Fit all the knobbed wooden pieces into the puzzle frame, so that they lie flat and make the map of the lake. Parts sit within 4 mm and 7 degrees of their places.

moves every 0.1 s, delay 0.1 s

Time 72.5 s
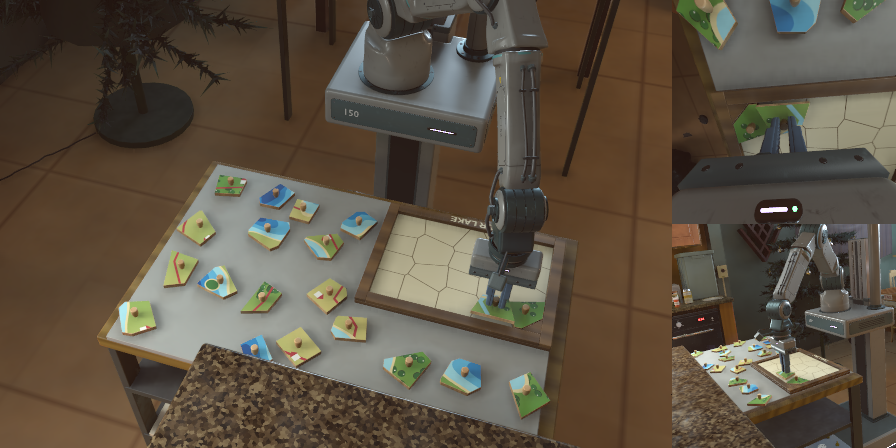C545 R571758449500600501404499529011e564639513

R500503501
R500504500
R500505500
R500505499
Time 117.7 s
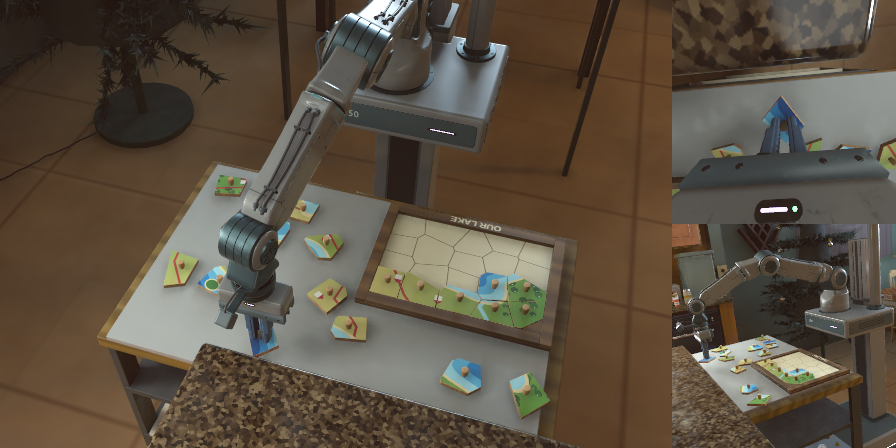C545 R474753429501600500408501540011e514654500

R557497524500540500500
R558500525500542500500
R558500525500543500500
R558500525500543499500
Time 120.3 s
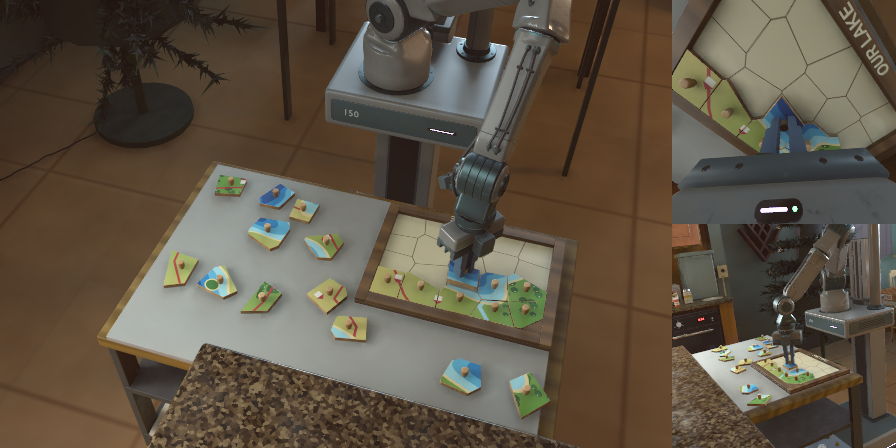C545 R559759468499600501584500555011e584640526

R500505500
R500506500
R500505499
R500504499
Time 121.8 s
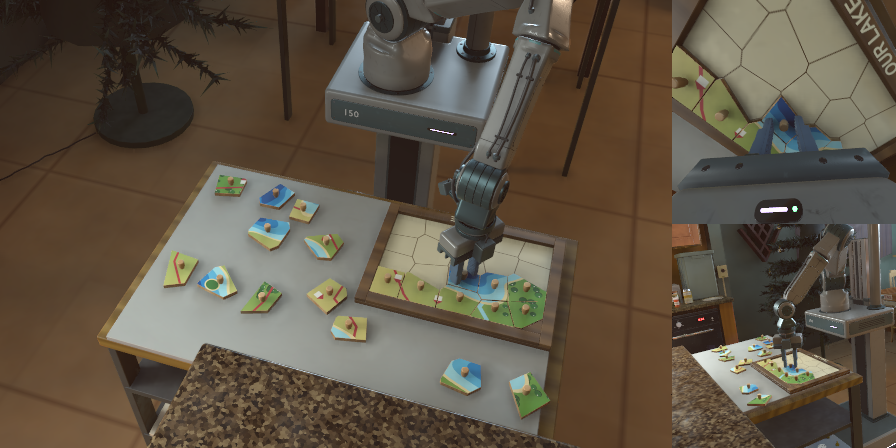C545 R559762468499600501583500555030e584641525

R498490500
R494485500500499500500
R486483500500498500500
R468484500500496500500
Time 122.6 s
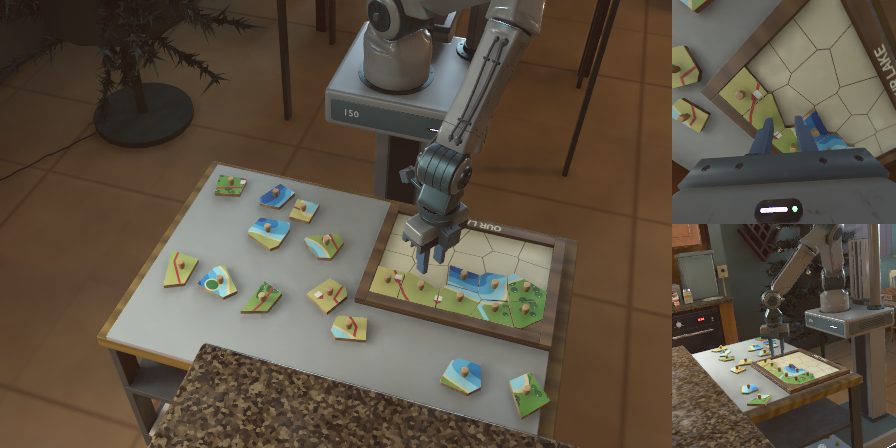C545 R535753467499600500577500564030e568634519

R429500500500490500500
R429500500500490500500
R429500500500490500500
R428499501500490500500
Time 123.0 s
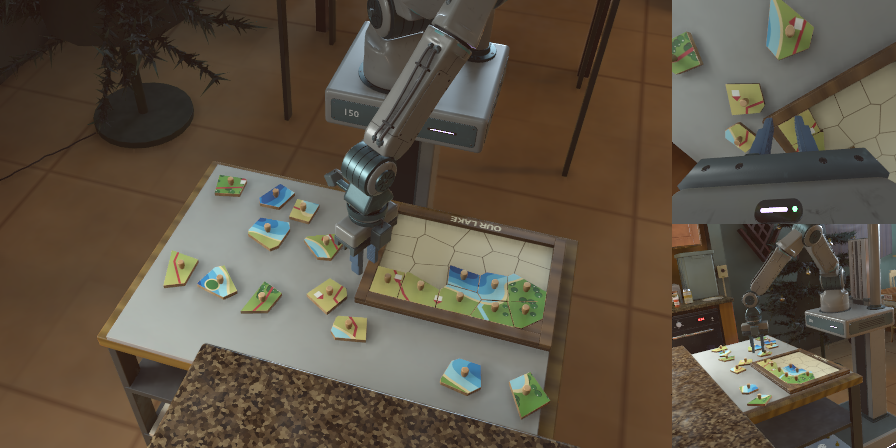C545 R506753466500600500566500575030e548635511

R429499500500490500500
R429500500500490501500
R429501500500490501500
R430504500500490500500e452521491
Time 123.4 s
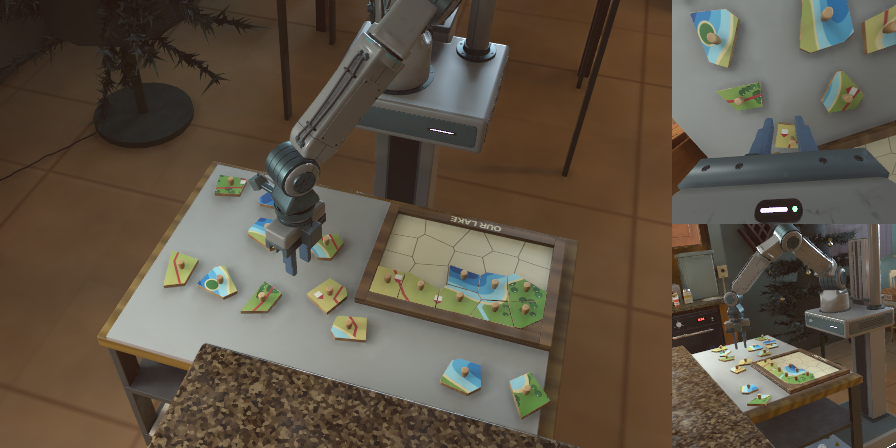C545 R476753465500600501555500584030e527640506

R433508500500491500500
R445513500500492500500
R461515500500494500500
R479516500
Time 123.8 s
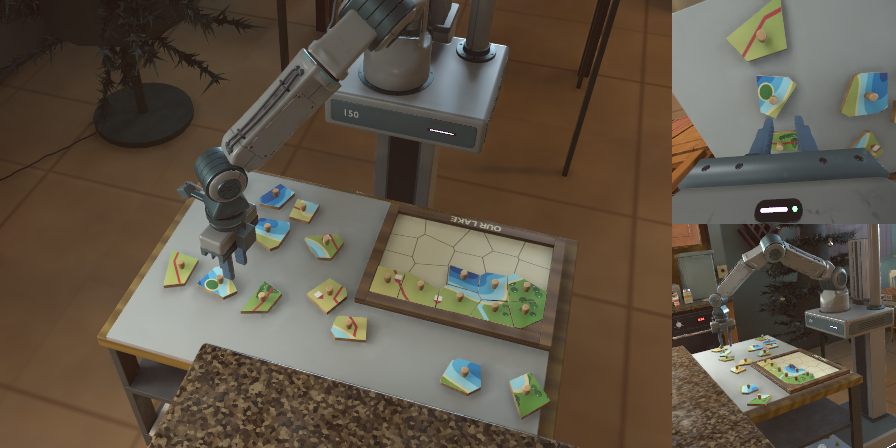C545 R450757465501600501544499590030e510650503

R492515500
R499512500
R500508500
hold
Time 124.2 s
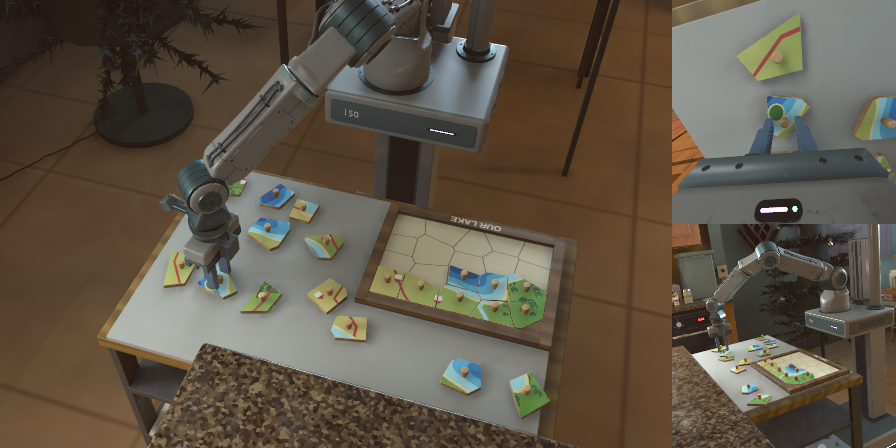C545 R446763465500600501542499591030e507653502

hold
R500500500
hold
R500500500500500500470
hold
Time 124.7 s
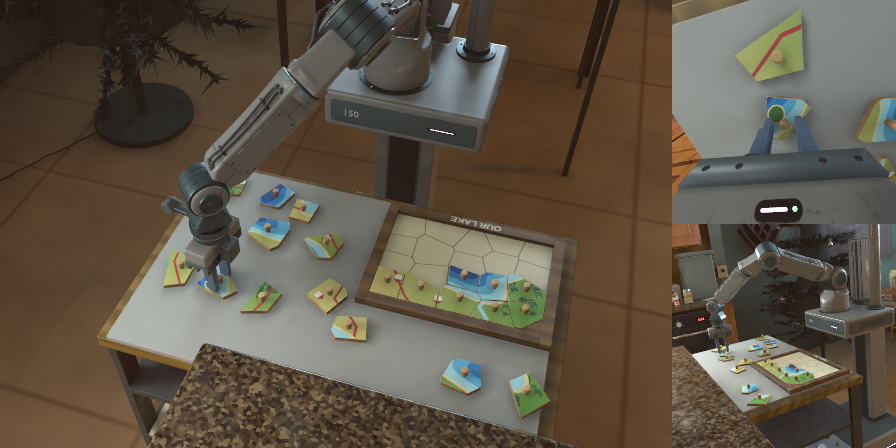C545 R447764464500600501542499591029e507654502

hold
hold
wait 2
R500494500
R501486500500499500500
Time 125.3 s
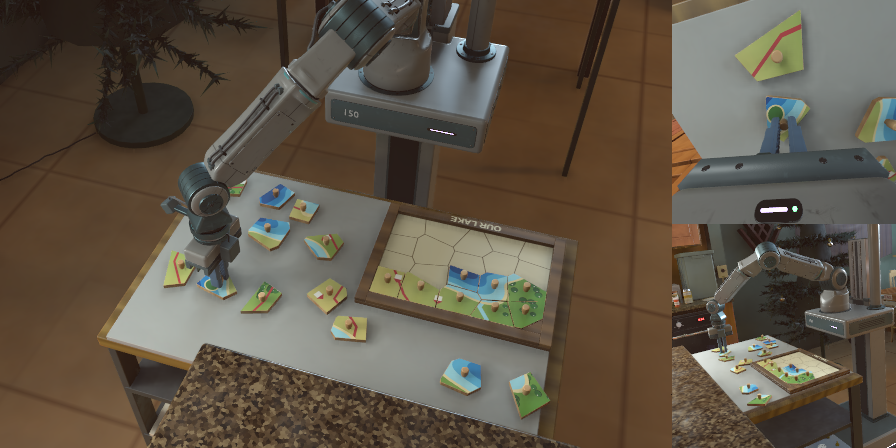C545 R447763464500600501542499591011e507653502

R503478501500496500500
R508474501500491500500
R518476501500481500500
R529482501500471500500
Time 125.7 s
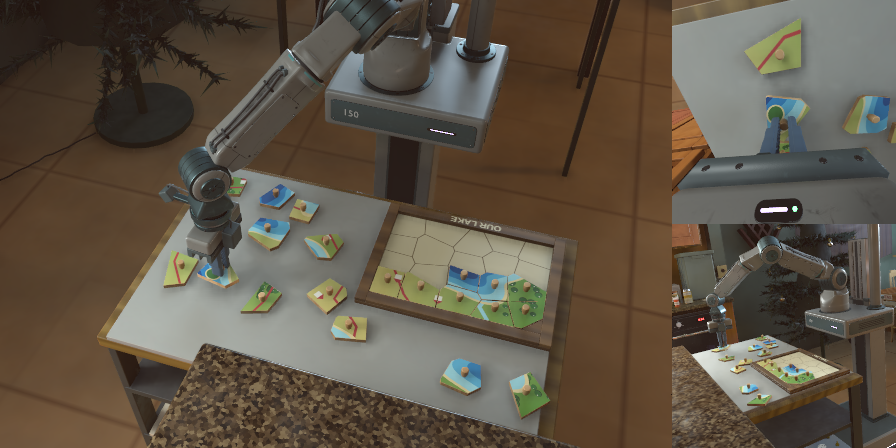C545 R450753465500600500529499596011e511645505

R535490501500463500500
R539496501500459500500e517479509
R540500501500458500500e516481509
R540500501500458500500
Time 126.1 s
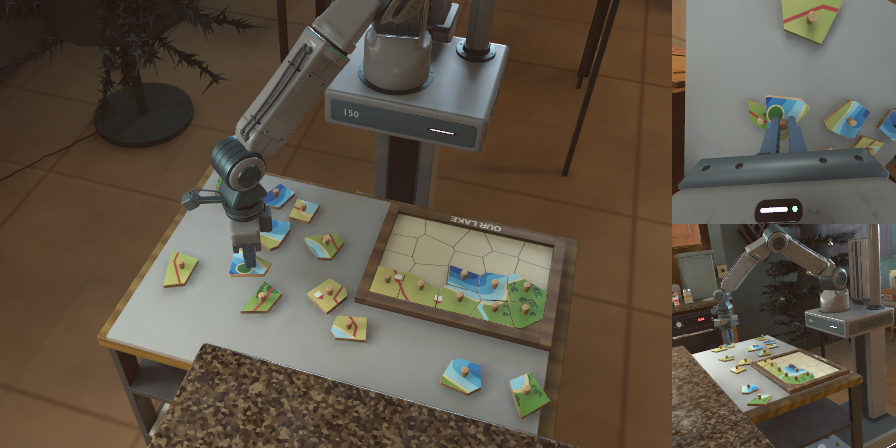C545 R466751466500600500472500596011e517635510

R539500502501458500500
R539500502501458500500
R540500501500458500500
R540500501500458500500
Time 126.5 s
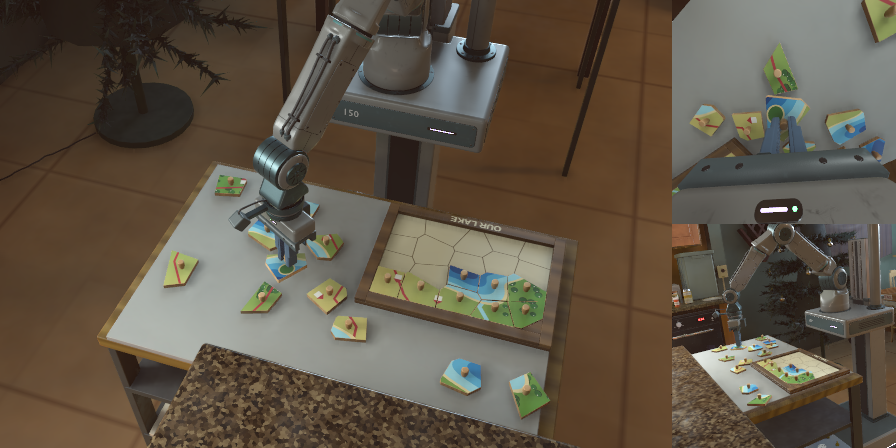C545 R483751467500600500422500562011e521629515

R539500502500458500500
R539500502500458500500
R540500502500458500500
R540500501500458500500
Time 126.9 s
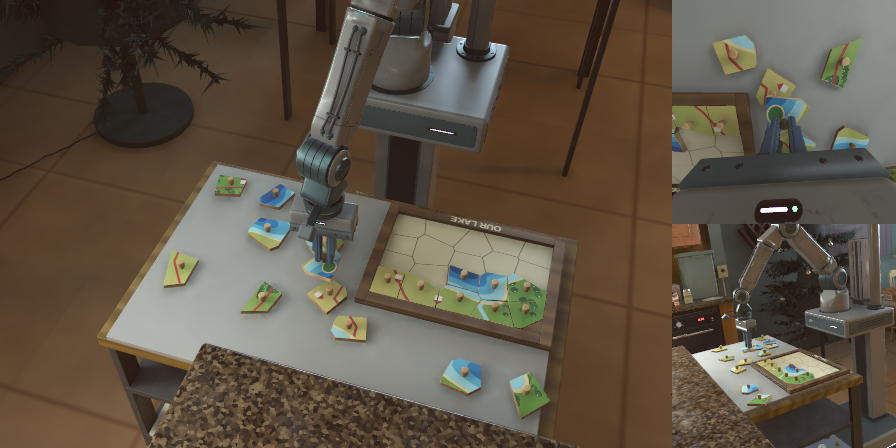C545 R499751468500600500400500505011e524624519

R540500501500458500500
R540499502500458499500
R540500502501458499500
R539500501500458500500
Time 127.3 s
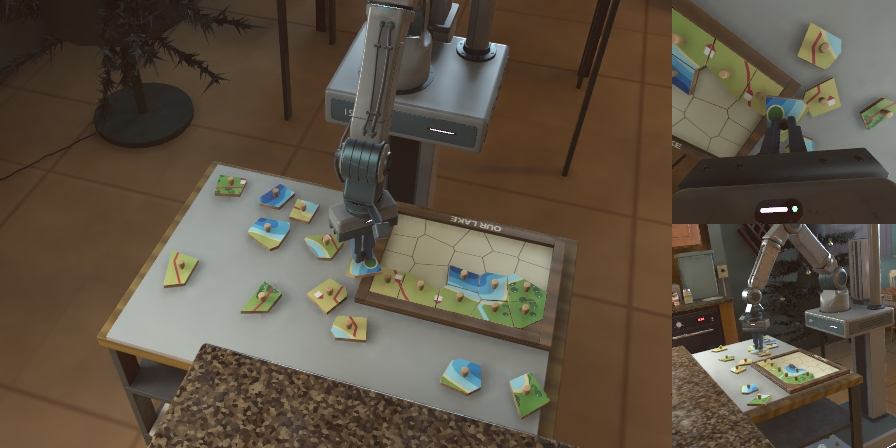C545 R516751469501600500416501446011e526621521

R539500502500458500500e511498502
R540500502500458500500e511499502
R539502502500458500500
R538505501500460500500
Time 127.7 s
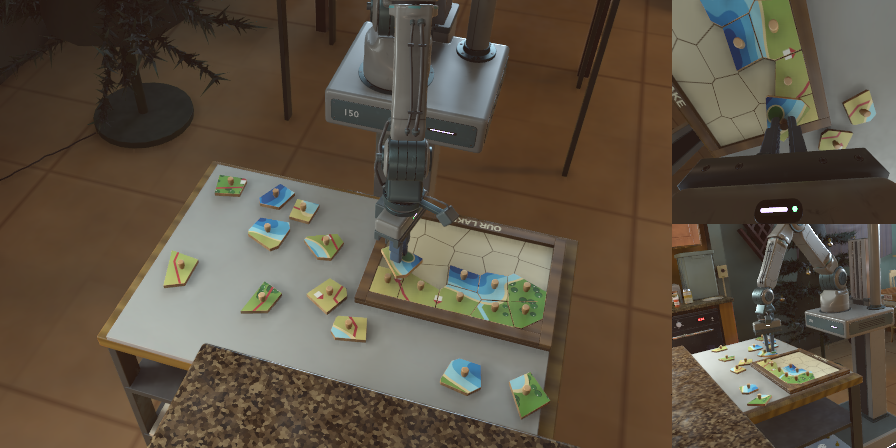C545 R533751470501600500463501407011e530621522

R531510501500467500500
R524514501500475500500
R513513501500485500500
R506509501500494500500
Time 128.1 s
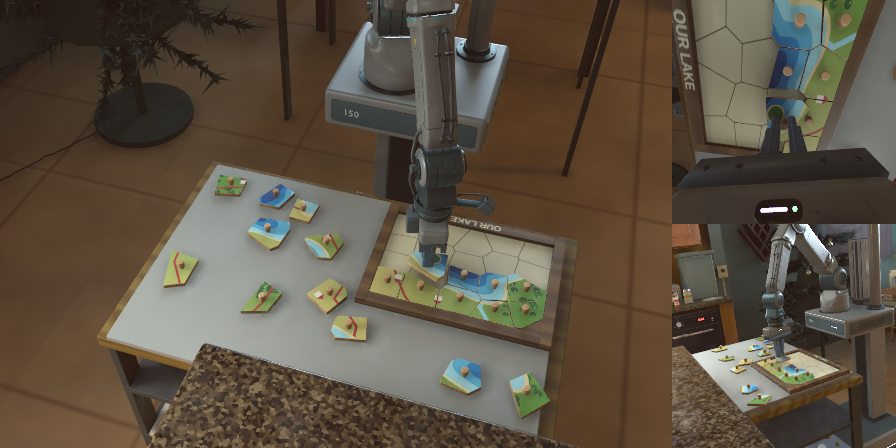C545 R543756471500600501501501400011e532624519

R501505500500499500500
R500503500
hold
R500500500500500500500
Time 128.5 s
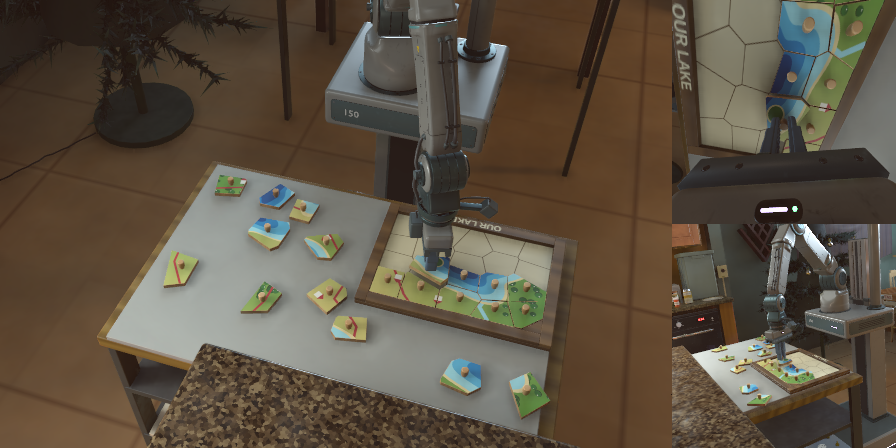C545 R544758471500600501502501400011e532625518

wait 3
R499501500
R499502500
R499503500
R500504500
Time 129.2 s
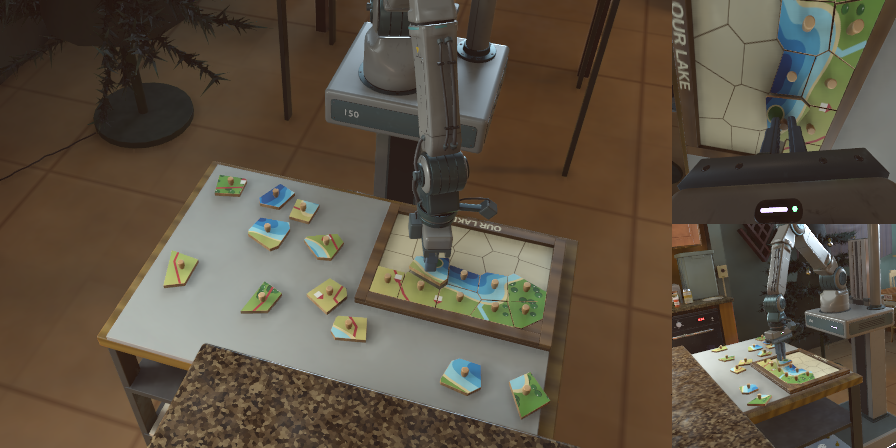C545 R543759471500600501502501400011e532625517

R500505500
R500506500
R500506499
R501505499
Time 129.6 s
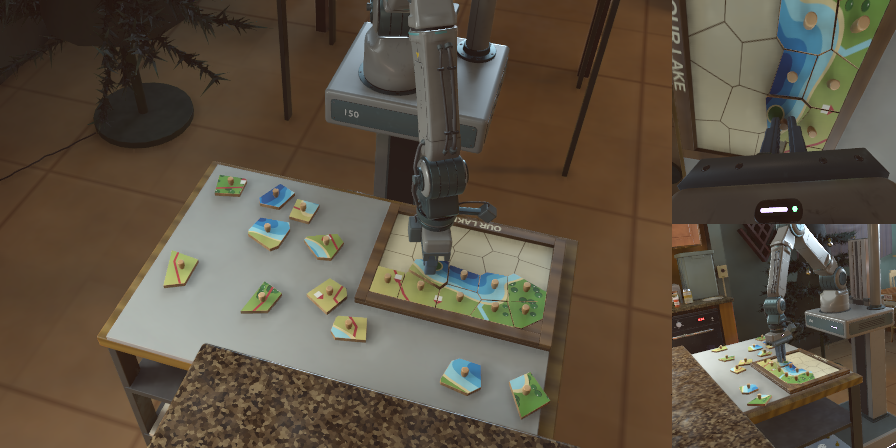C545 R543761471500600501502501400011e532627516

hold
hold
hold
R499500500500500500519
hold
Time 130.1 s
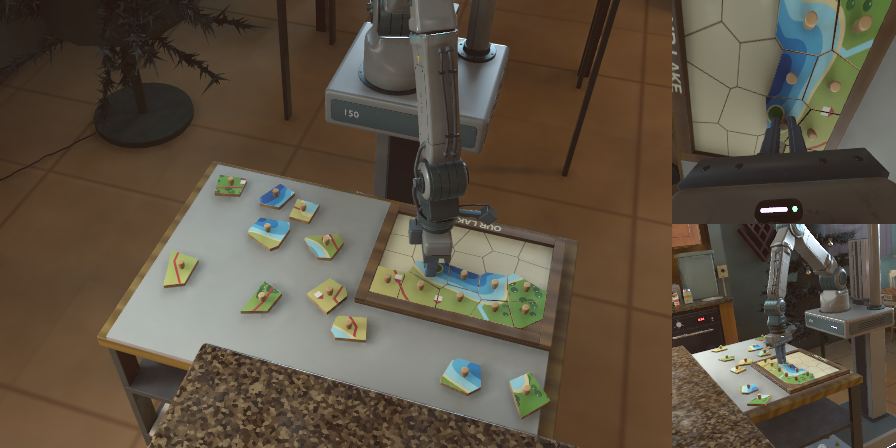C545 R544761471500600501502501400012e532627515

hold
hold
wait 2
R500496500
R500491499
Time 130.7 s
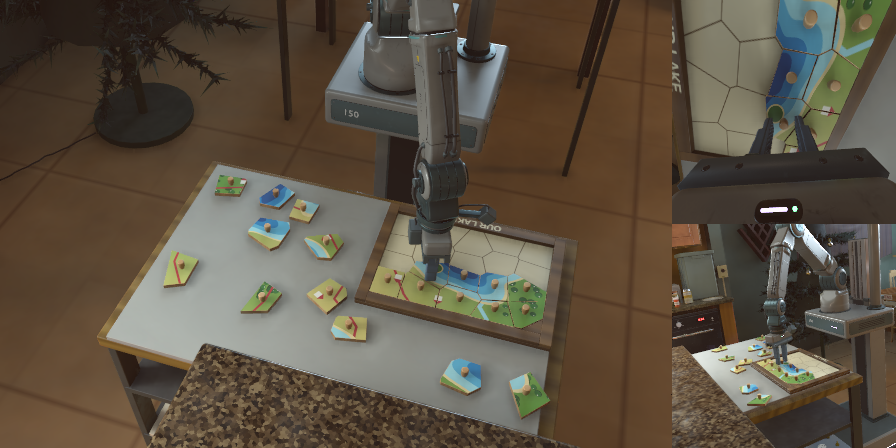C545 R544761471500600501502501400030e532627515

R496486497
R490483492
R477484482500498500500
R464488473
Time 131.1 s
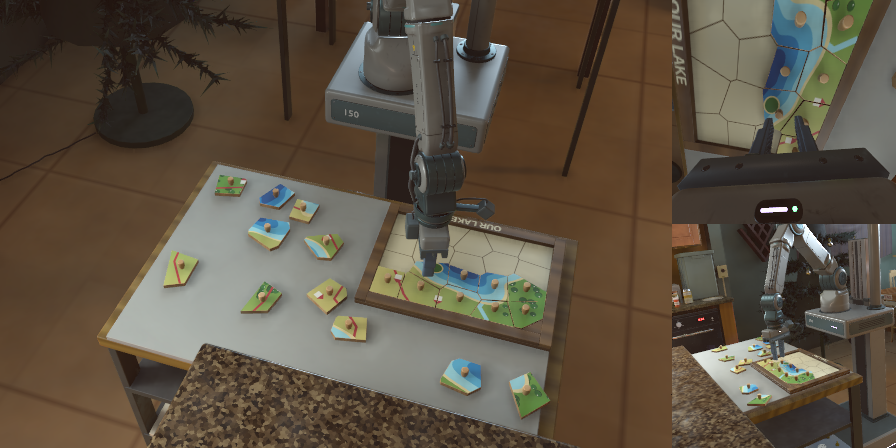C545 R539755467500600501503501400030e529625518

R454494465500497500500
R450499462500497500500
R449504460500497500500
R451509462500497500500e475529482
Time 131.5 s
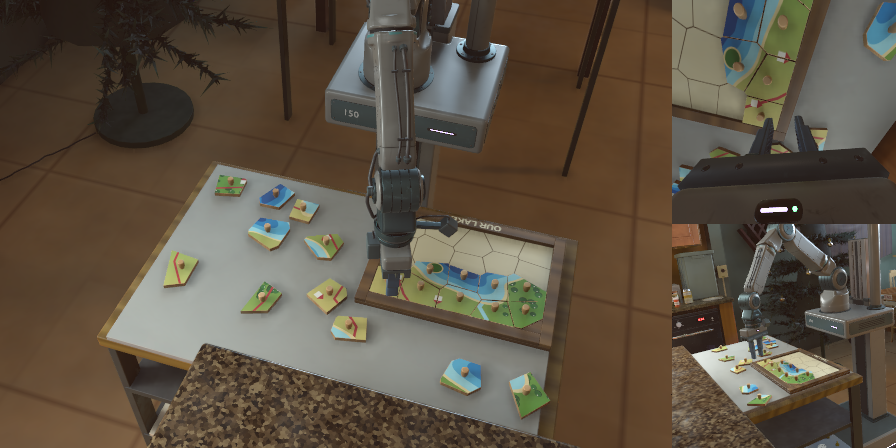C545 R519754451500600501507501400030e516632512

R460513469
R471516478499498500500
R484516488
R494515495
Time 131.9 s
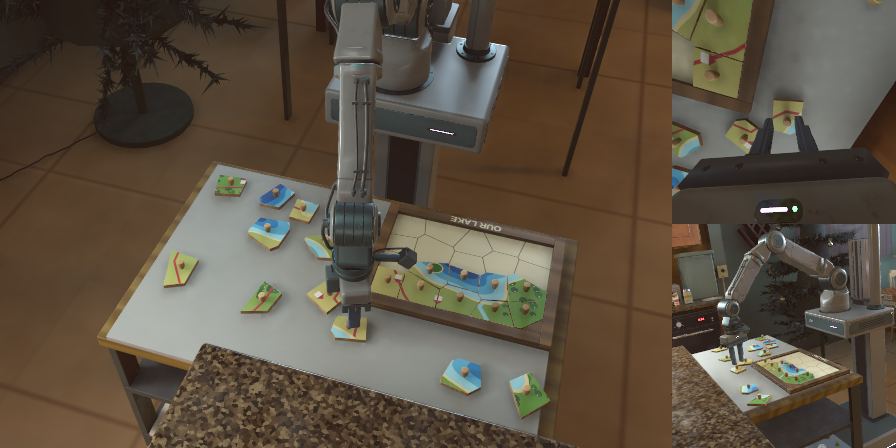C545 R506760440501600501510501401030e509643506

R500512499
R501509500
hold
R500501500
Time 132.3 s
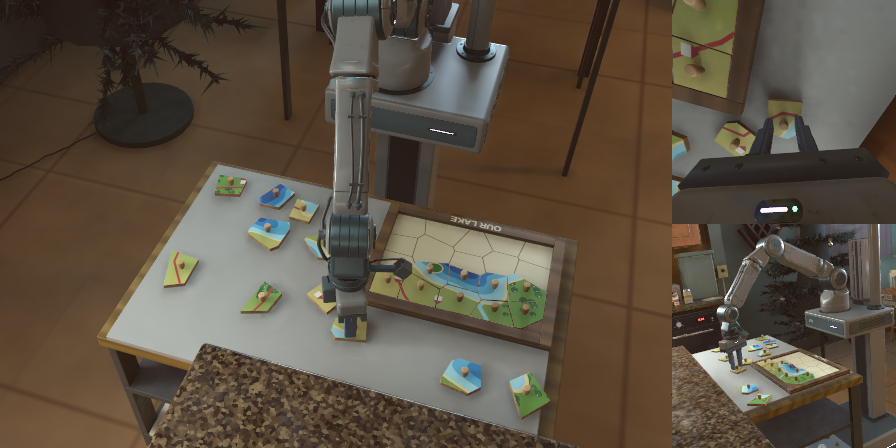C545 R506764440501600501510501401030e509646505

hold
hold
R500500500500500500470
hold
hold
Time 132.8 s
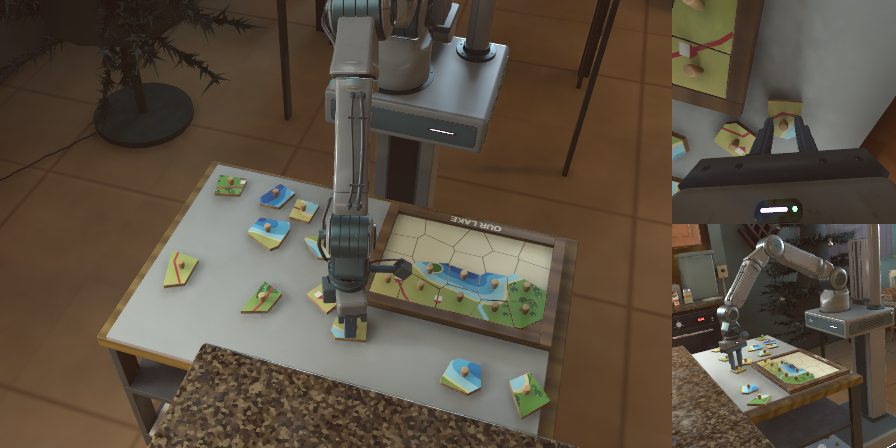C545 R506764440501600500510500401012e509646505

hold
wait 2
R500493500
R500486500500501500500
R501478502500504500500
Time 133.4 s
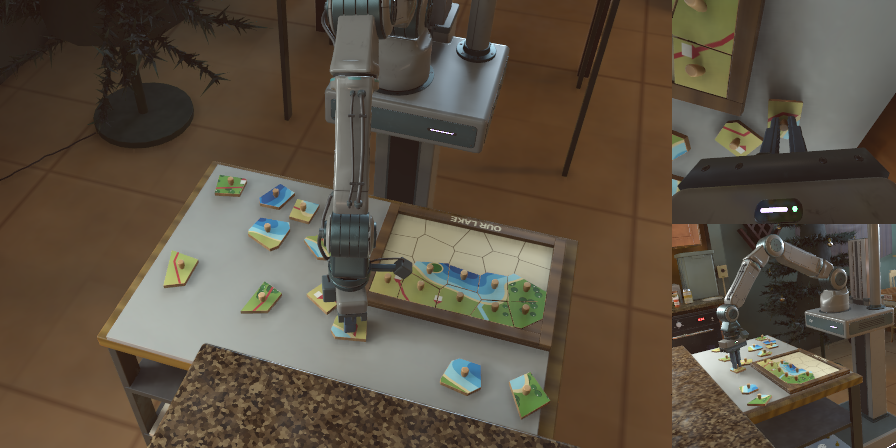C545 R506761440500600500510500400011e509644506

R502476504500509500500
R505477507500519500500
R508483512500530500500
R509491515500538500500
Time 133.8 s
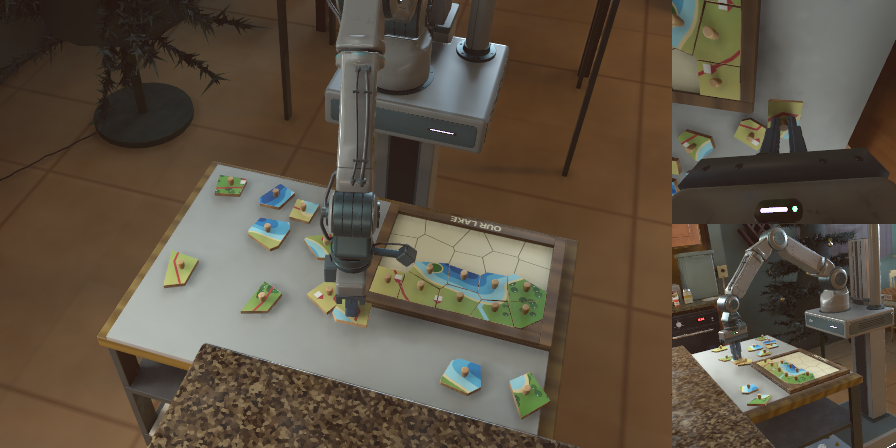C545 R508752443500600500483500401011e513636510

R510496516500542499500
R510499517500543499500
R510500517500543500500
R511500517500543500500
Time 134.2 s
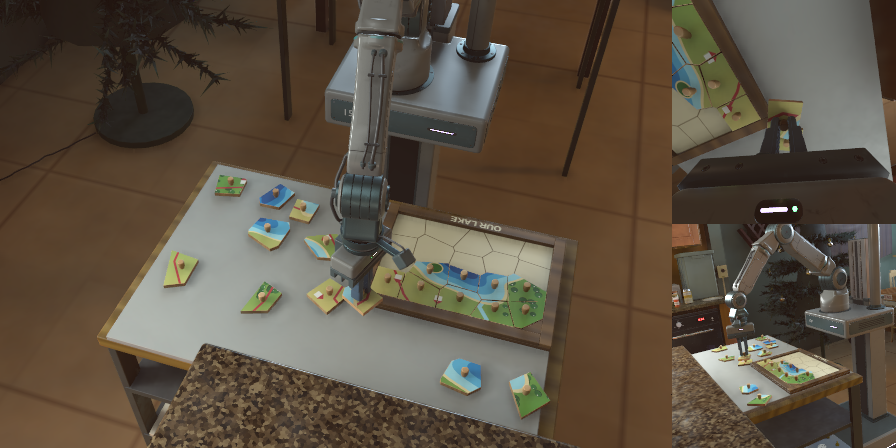C545 R512751450501600499429500430011e521631513

R511500517500544500500e526491504
R510500517500544500500e526492505
R511500516500543500500e525494505
R511500516500543500500
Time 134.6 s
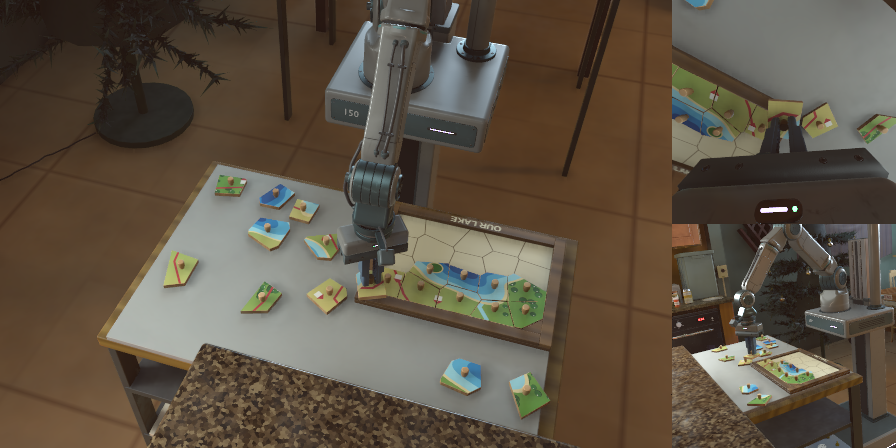C545 R517751457500600499401500486011e532627515

R510500517501543500500
R510500517500544500500
R511500517500544500500
R511499517500543500500
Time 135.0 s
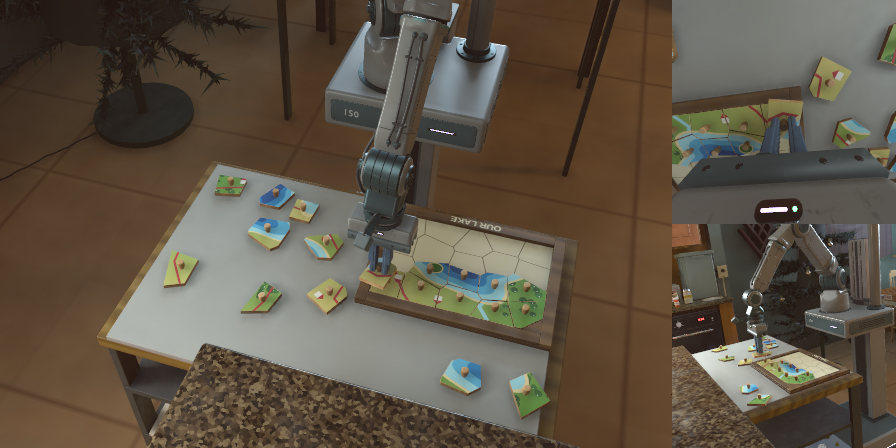C545 R521751464499600500412499548011e541625518

R511500517500543500500
R510500517500544499500
R510501517501544499500
R511502517501543500500
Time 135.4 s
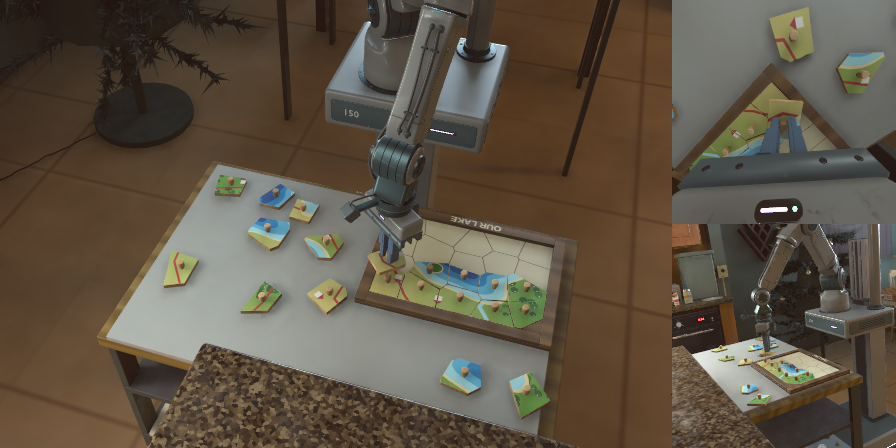C545 R525751472499600501458499591011e549624521

R511506517501541500500
R509510514500535500500e519505500
R506514510500526500500e514508497
R504513506500515500500e507507496
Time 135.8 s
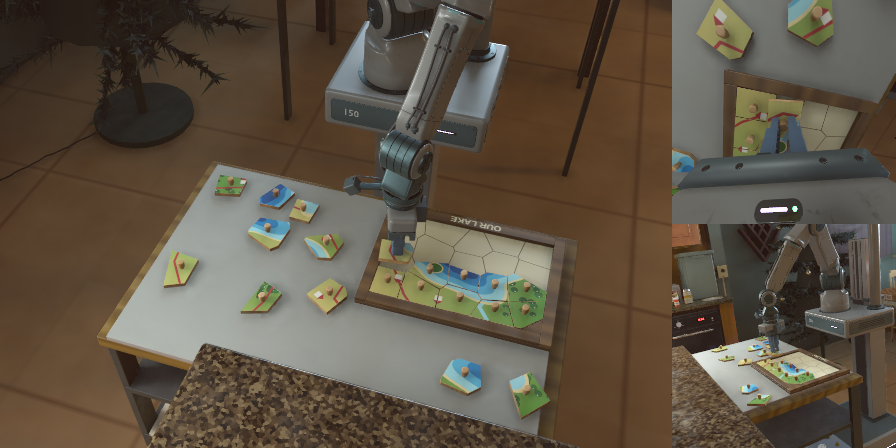C545 R529756478500600502510498599011e557626521

R501509503500507500500
R500505501
hold
R500501499
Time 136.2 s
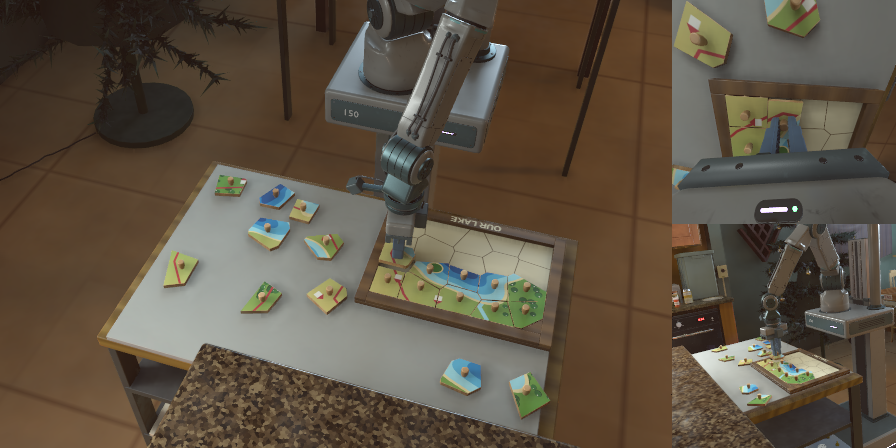C545 R529758478500600502514498599011e558628520

hold
hold
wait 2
R500501500
hold
